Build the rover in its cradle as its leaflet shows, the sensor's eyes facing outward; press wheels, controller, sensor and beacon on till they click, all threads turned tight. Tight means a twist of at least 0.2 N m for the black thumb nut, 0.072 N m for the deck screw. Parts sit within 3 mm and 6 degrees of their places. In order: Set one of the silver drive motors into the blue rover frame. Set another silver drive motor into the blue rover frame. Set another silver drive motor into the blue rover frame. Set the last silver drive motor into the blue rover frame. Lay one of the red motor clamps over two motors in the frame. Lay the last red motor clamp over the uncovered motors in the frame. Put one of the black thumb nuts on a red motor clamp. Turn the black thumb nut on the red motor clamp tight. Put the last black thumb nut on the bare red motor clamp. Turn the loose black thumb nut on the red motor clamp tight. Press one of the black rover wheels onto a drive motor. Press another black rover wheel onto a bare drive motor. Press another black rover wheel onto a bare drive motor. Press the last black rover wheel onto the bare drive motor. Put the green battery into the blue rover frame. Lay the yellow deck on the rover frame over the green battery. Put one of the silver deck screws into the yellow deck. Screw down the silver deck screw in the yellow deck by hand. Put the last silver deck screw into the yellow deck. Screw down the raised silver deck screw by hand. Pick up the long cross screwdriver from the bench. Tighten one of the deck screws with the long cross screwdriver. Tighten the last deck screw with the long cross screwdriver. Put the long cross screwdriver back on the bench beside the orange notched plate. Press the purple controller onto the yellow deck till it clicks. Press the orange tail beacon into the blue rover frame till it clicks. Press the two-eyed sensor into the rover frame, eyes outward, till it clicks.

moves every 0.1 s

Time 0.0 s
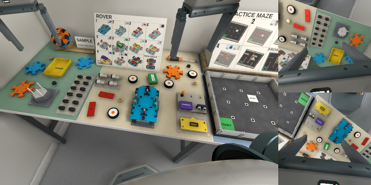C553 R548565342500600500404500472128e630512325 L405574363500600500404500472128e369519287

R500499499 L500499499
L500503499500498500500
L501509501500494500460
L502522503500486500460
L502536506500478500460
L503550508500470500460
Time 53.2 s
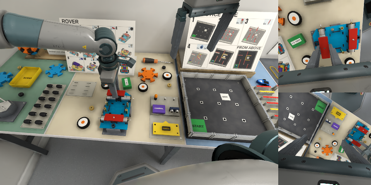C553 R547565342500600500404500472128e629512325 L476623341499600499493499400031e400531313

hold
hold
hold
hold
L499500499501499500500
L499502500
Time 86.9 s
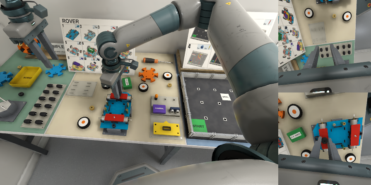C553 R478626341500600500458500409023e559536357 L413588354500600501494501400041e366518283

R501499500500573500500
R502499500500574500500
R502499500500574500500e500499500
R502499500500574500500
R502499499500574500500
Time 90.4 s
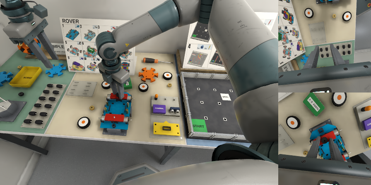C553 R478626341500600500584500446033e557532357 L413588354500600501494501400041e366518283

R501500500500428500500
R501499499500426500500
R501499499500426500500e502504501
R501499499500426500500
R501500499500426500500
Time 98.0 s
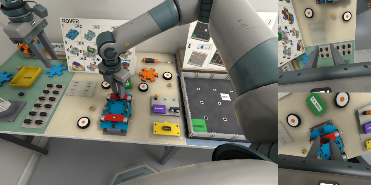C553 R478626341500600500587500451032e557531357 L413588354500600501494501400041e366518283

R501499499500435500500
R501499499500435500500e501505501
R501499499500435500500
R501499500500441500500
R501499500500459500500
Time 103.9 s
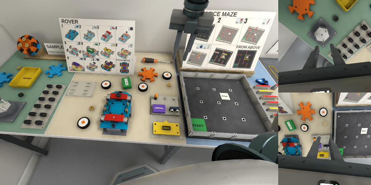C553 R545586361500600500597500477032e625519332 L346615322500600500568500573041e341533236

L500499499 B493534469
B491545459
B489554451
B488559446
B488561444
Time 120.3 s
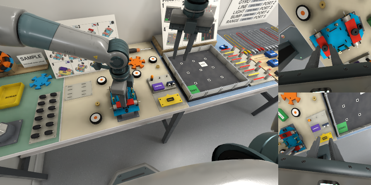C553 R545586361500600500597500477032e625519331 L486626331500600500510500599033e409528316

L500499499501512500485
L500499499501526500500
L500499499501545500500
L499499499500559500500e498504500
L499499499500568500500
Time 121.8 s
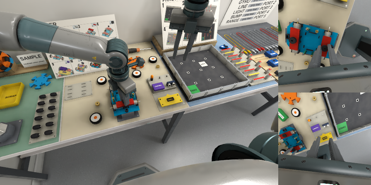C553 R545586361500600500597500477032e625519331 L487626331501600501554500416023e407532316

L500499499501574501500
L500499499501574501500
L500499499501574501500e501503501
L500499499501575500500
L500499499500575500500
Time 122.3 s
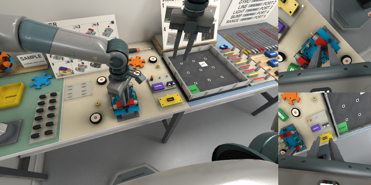C553 R545586361500600500597500477032e625519331 L487626331501600500454500411023e407533316

L500499499500574500500e501503501
L500499499501574500500
L499499499501574500500
L499499499501574500500
L499499499500574500500e500502500
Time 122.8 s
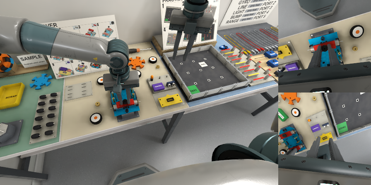C553 R545587361500600500597500477032e625519331 L487627331500600500400500495023e406535316

L499499499500574500500
L499499499501574500500
L499499499501574500500
L499499499501574500500e499501500
L499499498500558500500
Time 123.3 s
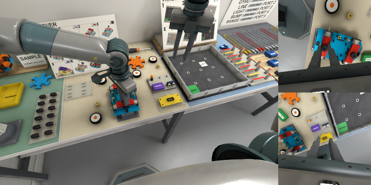C553 R545586361500600500597500477032e625519331 L486626331500600500445500583023e406535316

L499499498500535500500
hold
L499499498500505500500
hold
hold
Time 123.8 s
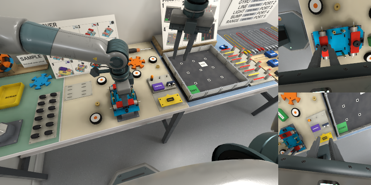C553 R545586361500600500597500477032e625519331 L486626331500600500473500596023e406535316

hold
L500498499500488500510
L500498499500474500500
L500498499500455500500
L499499499500441500500
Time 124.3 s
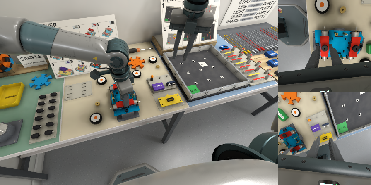C553 R545586361500600500597500477032e625519331 L486626331500600500451500587033e406535316

L499499499500432500500e500500500
L499499499500428500500
L500499499500426500500e500498500
L500499499500426500500
L500499499501426500500
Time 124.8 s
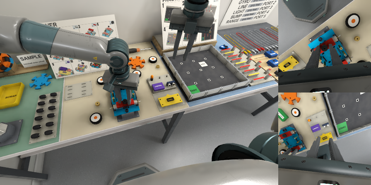C553 R545586361500600500597500477032e625519331 L486626331500600500400500507033e406535316

L499499499501426500500e501497500
L499499499500426499500
L499499499500426499500
L499499499500426499500e502497500
L500499499500426500500
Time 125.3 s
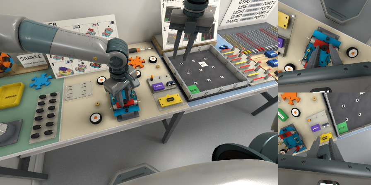C553 R545586361500600500597500477032e625519331 L486626331500600500444500417033e406534316

L500499499500426500500
L500499499500426499500
L499499499500426499500e501499500
L499499499500426499500
L499499499500426500500
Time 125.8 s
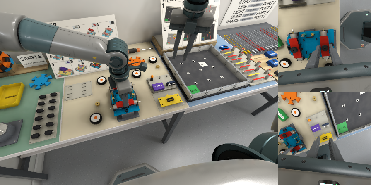C553 R545586361500600500597500477032e625519331 L486626331500600500543500410033e407532316

L500500499500426500500e502496500
L500500499500426500500
L500499499500426500500
L499499499500425500500
L499499499500425500500
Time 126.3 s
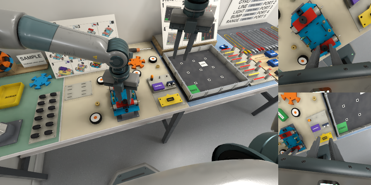C553 R545586361500600500597500477032e625519331 L487626331500600500600500491033e408530316

L499499499500426500500e501495500
L499499499500426500500
L499499499500426500500
L500499498500426500500
L500499498500427499500e503496500
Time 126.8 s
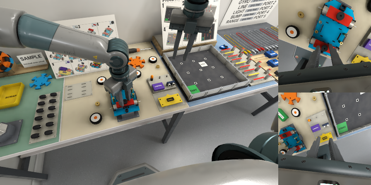C553 R545586361500600500597500477032e625519331 L486626331500600500558500582033e408529316

L500499498500442500500
L499499499500465500500
hold
L499499499
hold
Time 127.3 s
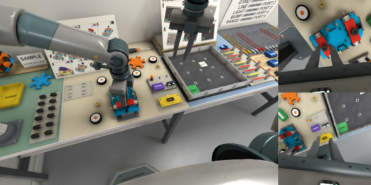C553 R545586361500600500597500477032e625519331 L486626331500600500510500599033e409527316

hold
L500499499500512500485
L500499499500526500500
L500499499500545500500
L500499499501559500500
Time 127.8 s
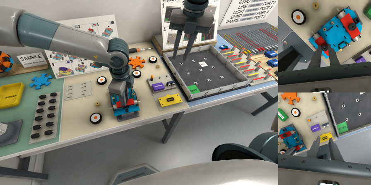C553 R545586361500600500597500477032e625519331 L486626331500600500533500594023e409528316

L500499499501568500500e497504500
L500499498500572500494
L500499498500573500500
L500499498500574500500
L500499498500574500500e497505500
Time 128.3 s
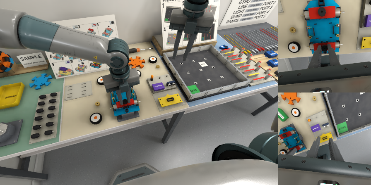C553 R545586361500600500597500477032e625519331 L487626331500600500597500525023e408530316

L499499498500574500500
L499499498500574500500
L499499498500574500500e498504500
L499499498500574500500
L499499498500574500500
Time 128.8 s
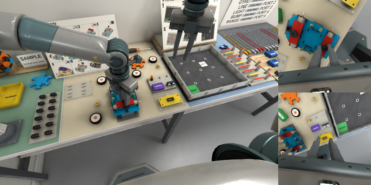C553 R545586361500600500597500477032e625519331 L487626331500600500570500429023e407532316

L499499498500575500500
L498499498500575500500e499502500
L498499498501574500500
L498499498501574500500
L498499498501574500500
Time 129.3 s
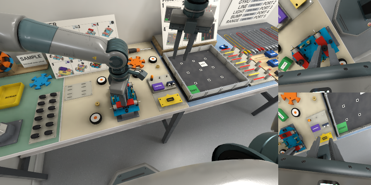C553 R545586361500600500597500477032e625519331 L486626331501600500474500403023e406533316

L498499498501574501500
L498499499501574501500e502503501
L498499499501574501500
L498499499500574500500
L499499499500574500500e499501500
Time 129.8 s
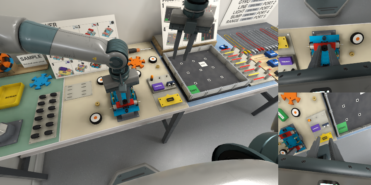C553 R545586361500600500597500477032e625519331 L486626331500600500404500474023e406535316

L499499499500574500500
L499499499501575501500
L499499499501574500500
L499499500501574500500
L499499500501573500500e500501500
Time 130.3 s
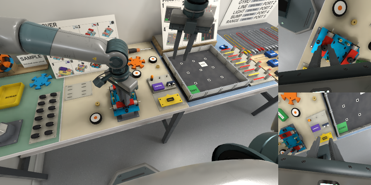C553 R545586361500600500597500477032e625519331 L486626331500600500429500570023e406536316

L499499500501558500500
L499499500501535500500
hold
hold
hold
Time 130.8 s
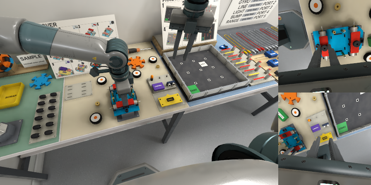C553 R545586361500600500597500477032e625519331 L486626331501600500472500596023e406535316

hold
L499499499501488500510
L499499499500474500500
L500499499500455500500
L500499499500441500500
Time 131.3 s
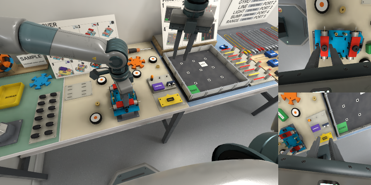C553 R545586361500600500597500477032e625519331 L486626331501600500451500587033e406535316

L500499498500432500500e503499501
L500499498500428500500
L499499498500427500500
L499500499500426500500e500499500
L499500499500426500500
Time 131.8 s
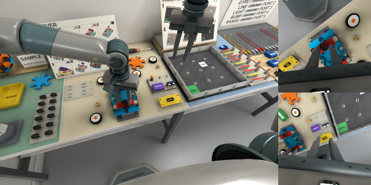C553 R545586361500600500597500477032e625519331 L486626331500600500400500507033e406535316

L500500499500426499500
L500499499500426499500e501498500
L500499499500426499500
L499499499500426500500
L499499498500426500500e500498500
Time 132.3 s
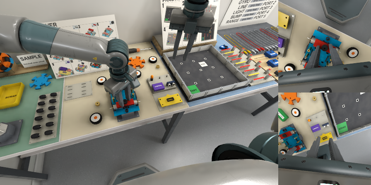C553 R545586361500600500597500477032e625519331 L486626331500600500444500417033e407534316

L499499498500426500500
L500499499500425499500e501497500
L500499499500425499500
L500499499500426499500
L499499499500426500500e501498500
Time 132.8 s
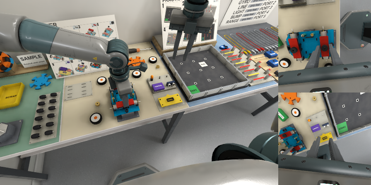C553 R545586361500600500597500477032e625519331 L486626331500600500543500410033e407533316

L499499499500426500500
L499499499500426500500
L500499498500426500500e501495500
L499499498500426500500
L499499499500426500500
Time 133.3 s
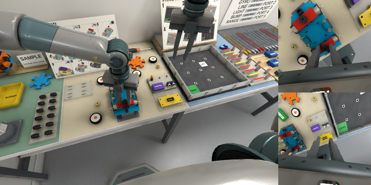C553 R545586361500600500597500477032e625519331 L486626331500600500600500491033e407531316

L499500499500426500500
L499499499500426500500e502497500
L500499499500426500500
L500499499500426500500
L500499499500426500500
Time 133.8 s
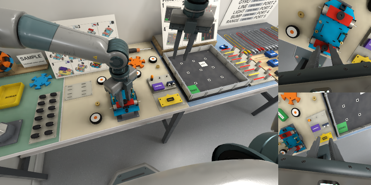C553 R545586361500600500597500477032e625519331 L486626331500600500558500582033e408529316

L499499499500442500500e501496500
L499499499500465500500
hold
hold
hold
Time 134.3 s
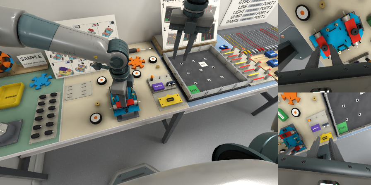C553 R545586361500600500597500477032e625519331 L486626331500600500510500599033e409528316

hold
L499499499500512500484
L500499499500526500500
L500499499501545500500
L500499499501559500500
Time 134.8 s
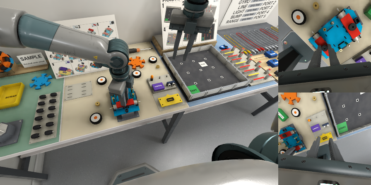C553 R545586361500600500597500477032e625519331 L486626331500600500533500594023e408529316

L500499498500568500500e497504500
L500499498500572500500
L500499498500574500500
L500499498500574500500
L499499498500574500500e498505500
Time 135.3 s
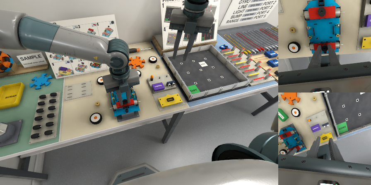C553 R545586361500600500597500477032e625519331 L486626331500600500597500524023e408531316

L499499498500574500500
L499499498500574500500
L499499498500574500500e498503500
L499499498500574500500
L499499498500574500500
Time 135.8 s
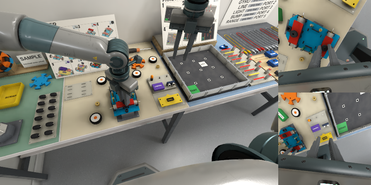C553 R545586361500600500597500477032e625519331 L486626331500600500570500429023e407532316

L499499498500574500500
L499499498500574500500e498504500
L499499498500574500500
L499499498500575500500
L499499499501574500500e499502500
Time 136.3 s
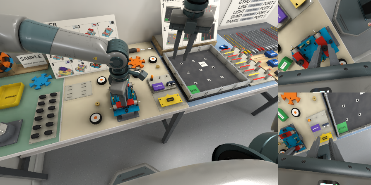C553 R545586361500600500597500477032e625519331 L486626331500600500474500403023e406534316

L499499499501574500500
L499499499501574500500
L499499499501574500500
L499499499501575500500
L499499499500575500500e499502500
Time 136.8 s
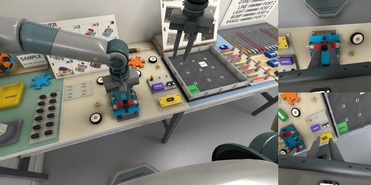C553 R545586361500600500597500477032e625519331 L486626331500600500404500474023e406535316

L499499499500574500500
L499499499500574500500
L499499499501574500500e500502500
L499499499501574500500
L499499499501573500500
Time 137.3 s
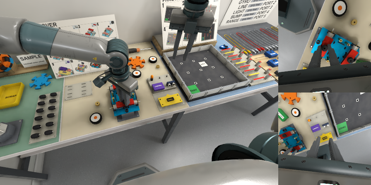C553 R545586361500600500597500477032e625519331 L486626331500600500429500570023e406535316

L499499499500558500500
L499499499500535500500
hold
L499499499500505500500
hold
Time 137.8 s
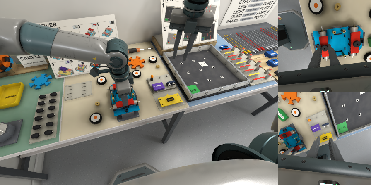C553 R545586361500600500597500477032e625519331 L486626331500600500472500596023e406536316

hold
hold
L499499499500488500510
L499499499500474500509e500497500
L500499499500455500500
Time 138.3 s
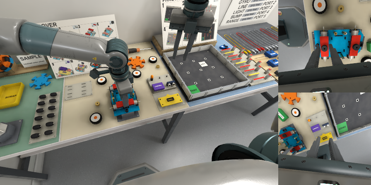C553 R545586361500600500597500477032e625519331 L486626331500600500457500590032e406536316

L500499499500441500500
L500499498500432500500
L500499499500428500500e500498500
L500499499500427500500
L500499499500426500500
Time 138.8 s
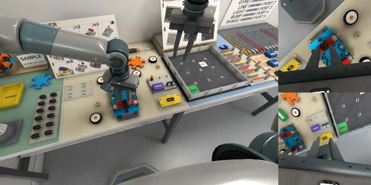C553 R545586361500600500597500477032e625519331 L486626331500600500402500517032e406535316

L499500498500426500500
L499500498500426500500e500499500
L499500499500426499500
L499499499500426499500
L500499499500426500500e500497500
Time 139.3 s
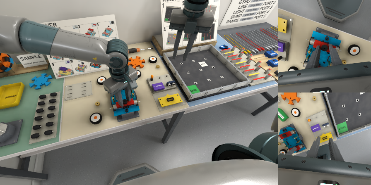C553 R545586361500600500597500477032e625519331 L486626331500600500435500424032e406534316

L500499499500426500500
L500499499500426500500
L499499499500426500500
L499499499500426499500e501499500
L499499499500426499500
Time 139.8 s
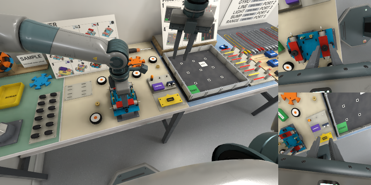C553 R545586361500600500597500477032e625519331 L486627331500600500533500406032e407534316

L499499499500426500500
L499499498500426500500e501497500
L500499498500426500500
L500499499500426500500
L500499499500426500500e501496500
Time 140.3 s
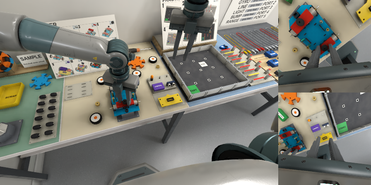C553 R545586361500600500597500477032e625519331 L486626331500600500598500481032e407532316

L499499499500426500500
L499499499500426500500
L499499499500426500500
L499499499500426500500e502496500
L499499499500426500500
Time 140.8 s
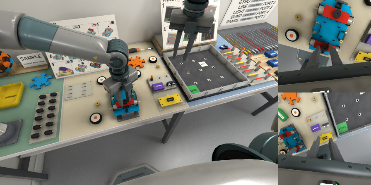C553 R545586361500600500597500477032e625519331 L486626331500600500566500575032e408531316

L500499499500426500500
L500499499500442500500
L500500499500465500500
hold
hold
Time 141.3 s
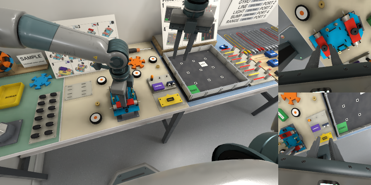C553 R545586361500600500597500477032e625519331 L486626331500600500511500599032e408529316

L499499498
hold
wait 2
L500499499500512500482
L500499499500526500500
L500499499500544500500e498501500
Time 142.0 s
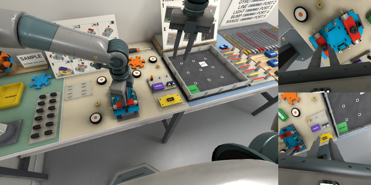C553 R545586361500600500597500477032e625519331 L486626331500600500521500598023e408530316

L500499499500559500500
L500499499500568500500
L500499499500572500500
L499499499500573500500e497505500
L499499499500574499500
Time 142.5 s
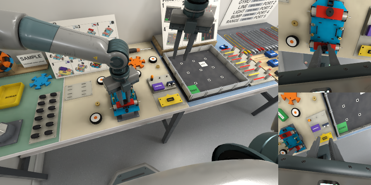C553 R545586361500600500597500477032e625519331 L486626331500600500590500544023e408531316

L499499499500574500500
L499499499500574500500e497504500
L499499499500574500500
L500499499500574500500
L500499499500574500500e498503500
